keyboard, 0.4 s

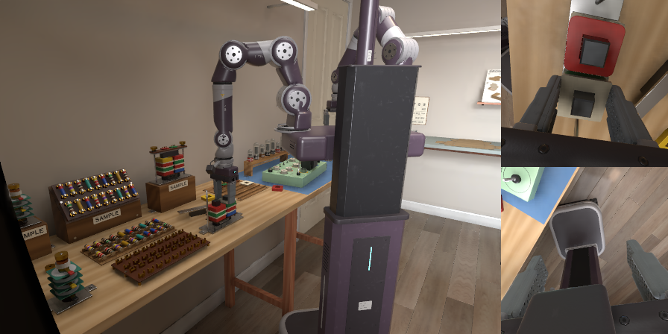R 394 195 1427, 0 100 0, 99 0 15, 94. L -94 405 1078, 0 100 0, -80 0 60, 53. Base. Camera 498, 0 26 97, 100 0 0

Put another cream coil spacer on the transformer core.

L> f1 z12
